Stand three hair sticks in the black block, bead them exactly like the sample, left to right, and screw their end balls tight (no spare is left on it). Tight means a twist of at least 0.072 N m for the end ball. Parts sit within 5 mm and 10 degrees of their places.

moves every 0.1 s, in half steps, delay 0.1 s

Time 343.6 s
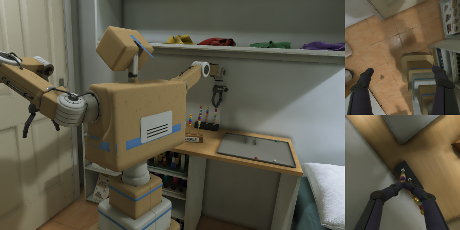C515 R583590658501600501407501462000t500495646i500508646e542524604 L351601512500600500562500579126t500575646i500426647e351524459

R500512497499562501500
R500512497499536501500
hold
hold
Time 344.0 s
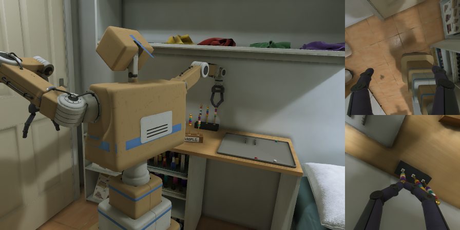C515 R583590658500600501400500490000t500495646i500509646e542525605 L351601512500600500562500579126t500575646i500426647e351524459

R503518497500522500500
R503522497500548500500
R502526496499572501500
R503528497499588501500
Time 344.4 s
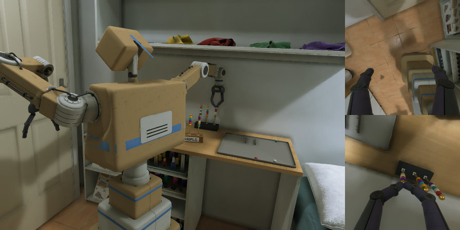C515 R583590658501600501402501520000t500495646i500509646e542526605 L351601511500600500562500579126t500575646i500426647e351524459

R503528497497598503500e501520510
R503528497497600503500e499522511
R502528496497600503500
R500528497499600501500
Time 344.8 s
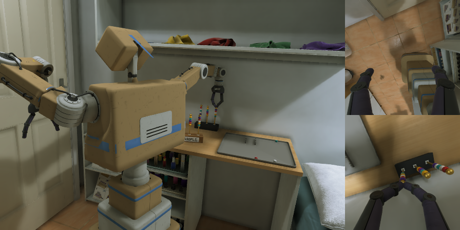C515 R583590658501600501437500578000t500495646i500509646e541528607 L351601511500600500562500579126t500575646i500426647e351524459

R500528497497600503500
R500528497497600503500
R501528499497602503500
R501528499497600503500
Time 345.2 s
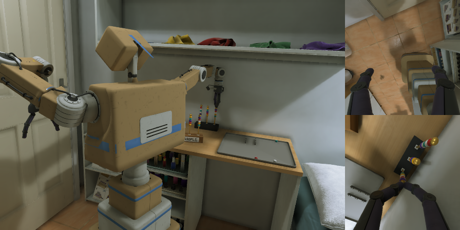C515 R583590658501600501504499600000t500495646i500509646e540534610 L351601511500600500562500579126t500575646i500426647e351524459

R501528499497600503500
R501528499498598504500
R503528497498584504500
R503528497497564503500
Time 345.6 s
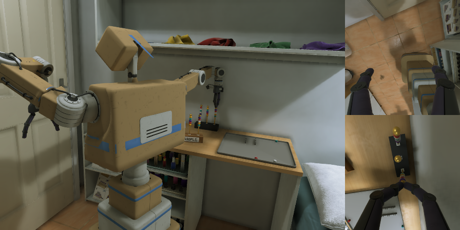C515 R583590658501600501564499577000t500495646i500509646e540539612 L351601511500600500562500579126t500575646i500426647e351524459

R503526497497536503500
hold
hold
hold
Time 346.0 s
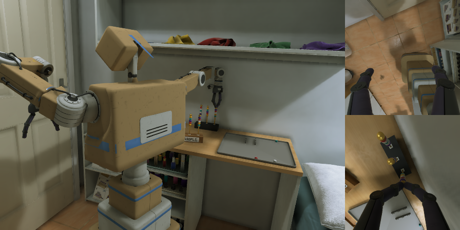C515 R583590658501600501575499566000t500496645i500510647e540539612 L351601511500600500562500579126t500575646i500426647e351524459

R503514497i500489496
R503502497t500501499i500493498
R503496497t500494500i500500499
R500492497t500489501i500505500
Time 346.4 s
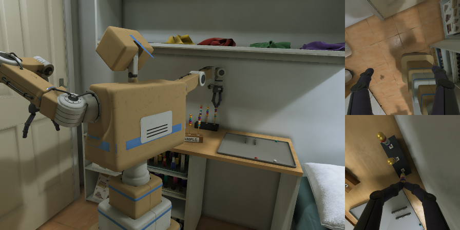C515 R583590658500600500575501566000t500494645i500509646e540539612 L351601512500600500562500579126t500575646i500426647e351524459

R499490496t500489501i500506500
R498486494
R498486494t500498500
R499488496500496500500t500496500i500505500
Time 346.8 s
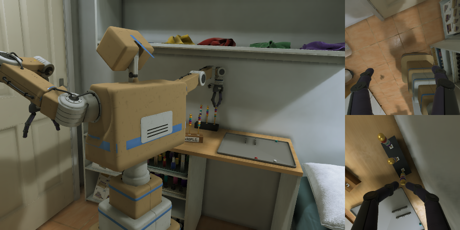C515 R583588658500600500575501566015t500484646i500515646e540538612 L351601512500600500562500579126t500575646i500426647e351524459

R499488496500474500500
R497488497500448500500
R496486498500418500500
R493486498500394500500
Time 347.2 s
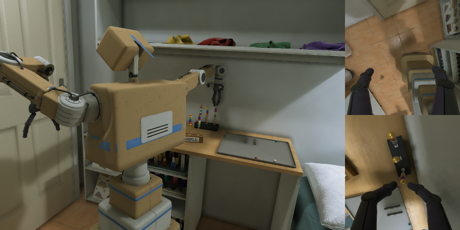C515 R582586658500600499548501588022t500480646i500519646e539536611 L351601512500600500562500579126t500575646i500426647e351524459

R492488500501384499500
R487490501501382501500
R481492503500384500500
R477494507500382500500
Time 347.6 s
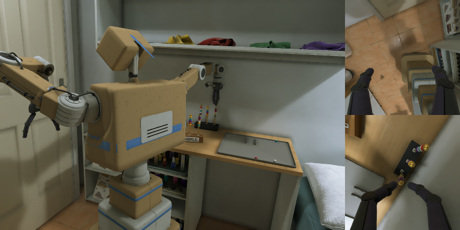C515 R580585659500600499466501594023t500480646i500519646e538527608 L351601512500600500562500579126t500575646i500426647e351524459

R473496508500384500500
R473498508501384501500
R476496506501382501500
R480496505501380501500
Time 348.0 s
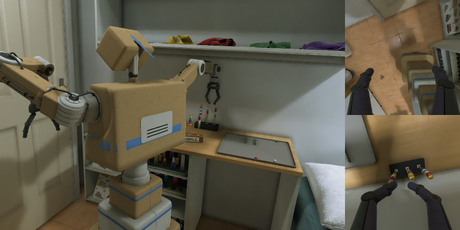C515 R574585661500600499407501537023t500480646i500519646e536521606 L351601512500600500562500579126t500575646i500426647e351524459

R484498503501380501500
R489498502501384501500
R490496501503384500500
R490498501501382499500
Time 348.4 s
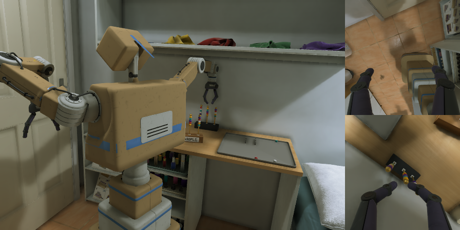C515 R571585663500600500411500454023t500480646i500519646e536518605 L351601512500600500562500579126t500575646i500426647e351524459

R493498501500382500500
R499496499500382500500
R502498496501384501500e520524504
R500496497501388501500
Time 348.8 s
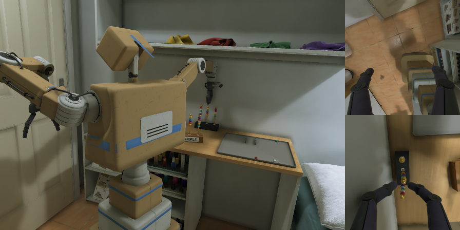C515 R570585663500600500477500403023t500480646i500519646e538520605 L351601512500600500562500579126t500575646i500426647e351524459

R499498496500404500500
R499498496500428500500
R499504496500460503500
R502508496
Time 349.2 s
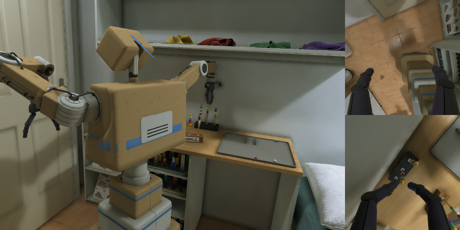C515 R570585663500600500530500405023t500480646i500519646e540524605 L351601512500600500562500579126t500575646i500426647e351524459

R502510496500498500500
R499508496
R499504496
hold
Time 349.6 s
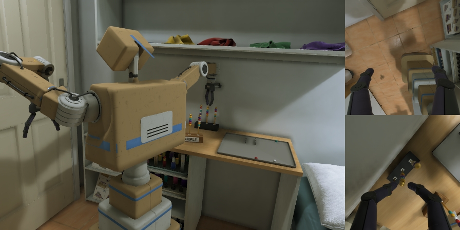C515 R570588663500600500531500405023t500480646i500519646e540525606 L351601512500600500562500579126t500575646i500426647e351524459

hold
R500498497
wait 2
R496502496
R492508497
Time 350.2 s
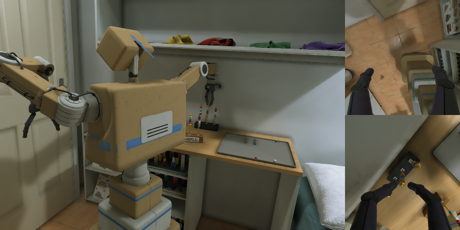C515 R570588663500600500531500405023t500480646i500519646e540525606 L351601512500600500562500579126t500575646i500426647e351524459

R493510495
R496512496
R500508497
R500504497t500506500i500495500
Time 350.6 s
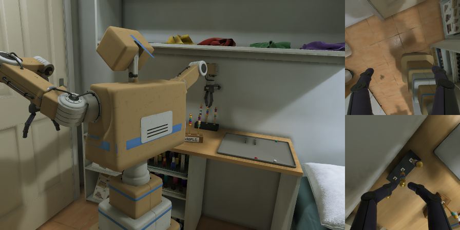C515 R569591663500600500531500405023t500480646i500519646e539525606 L351601512500600500562500579126t500575646i500426647e351524459

hold
R499498496t500506500
Rt500502499i500498499
Rt500505498i500493498
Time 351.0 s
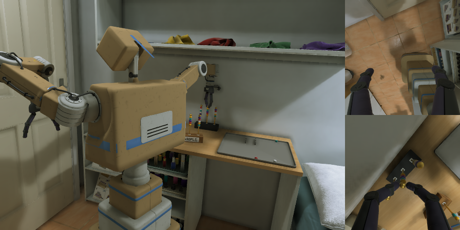C515 R569592663500600500531500405013t500486646i500515647e539525606 L351601512500600500562500579126t500575646i500426647e351524459

Rt500508496i500488495
R500496497500504500500t500509497i500487495
R502496496500526500500t500509497
R502496496500550500500
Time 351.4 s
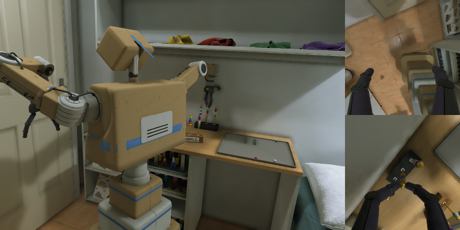C515 R569592663500600500524500403009t500488646i500513646e539524606 L351601512500600500562500579126t500575646i500426647e351524459

R500496497501578501500i500488495
R500498497501598499500t500507497
R502498496500610500500
R502496496500610500500i500489496
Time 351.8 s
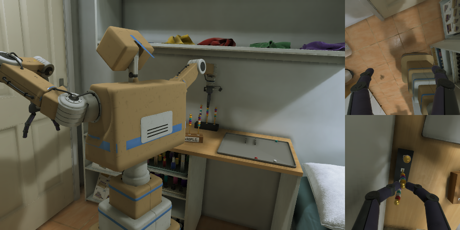C515 R569592663500600500460500408009t500488646i500513646e536521606 L351601512500600500562500579126t500575646i500426647e351524459

R502498496500612500500
R500498497499610499500
R501496499499608499500
R501498499500610500500
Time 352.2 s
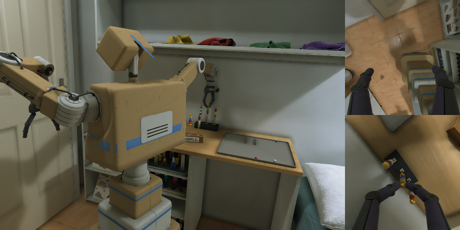C515 R570592663500600500406500466009t500488646i500514646e535520606 L351601512500600500562500579126t500575646i500426647e351524459

R502498496501610499500
R502498496500610500500
R502498496500610500500
R501498499500610500500
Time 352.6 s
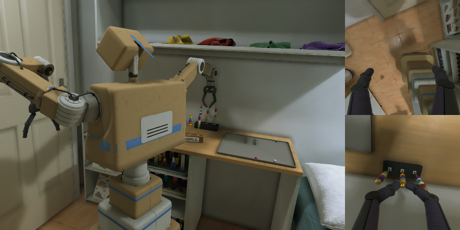C515 R570592663500600500410500544009t500488646i500514646e535520606 L351601512500600500562500579126t500575646i500426647e351524459

R500498497499610499500
R502498496499610499500e495516512
R502498496500610500500
R502498496500610500500
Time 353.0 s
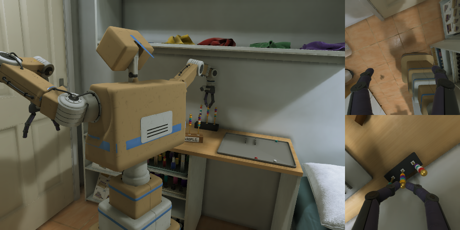C515 R570592663500600500468500595009t500488646i500514646e535523608 L351601512500600500562500579126t500575646i500426647e351524459

R502498496500612500500
R502498496500608500500
R500498497500610500500
R500498497500606500500
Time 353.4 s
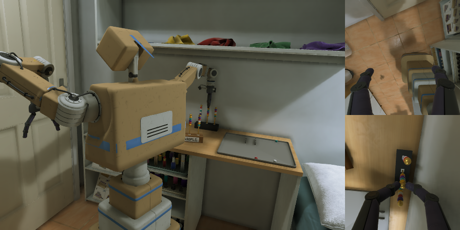C515 R570592663500600500547500588009t500488646i500514646e534529612 L351601512500600500562500579126t500575646i500426647e351524459

R502498496500590500500
R500498494500568500500t500505498i500491497
R499498496500536500500t500502499i500497499
R500498497500514500500t500499500i500501500
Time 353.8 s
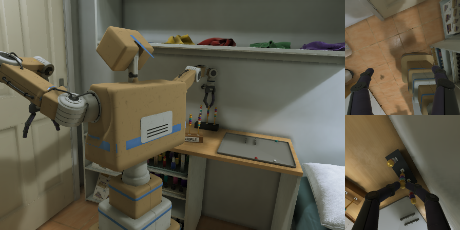C515 R570592663500600500584500555010t500487646i500514646e533533614 L351601512500600500562500579126t500575646i500426647e351524459

Rt500497500i500503500
Rt500496500i500505500
Ri500504500
Rt500497500i500502500
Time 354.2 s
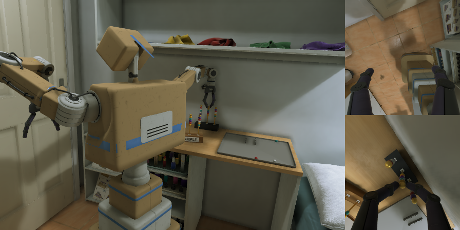C515 R570592663500600499584500554018t500483646i500518646e533534614 L351601512500600500562500579126t500575646i500426647e351524459

Rt500497500
R499496496500496500500i500501500
R499496496500474500500
R500494494500450500500
R500494494501422501500
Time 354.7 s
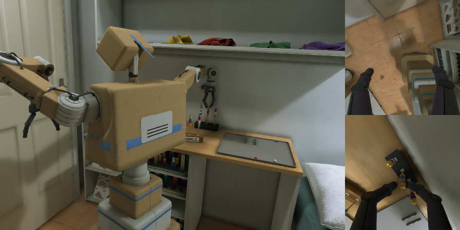C515 R570592663500600499577501563022t500480646i500519646e533532613 L351601512500600500562500579126t500575646i500426647e351524459

R500494497501400501500
R500496497501390499500
R499496496501390499500
R499496496500392500500
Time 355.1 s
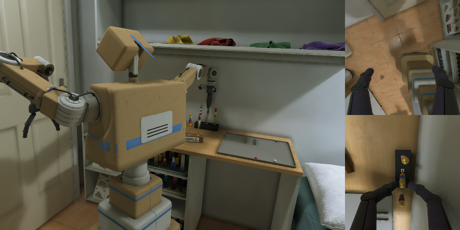C515 R570592663500600500516500599023t500480646i500519646e534526610 L351601512500600500562500579126t500575646i500426647e351524459

R500496497500392500500
R500498497500390500500
R502496496500390500500
R502496496500392500500
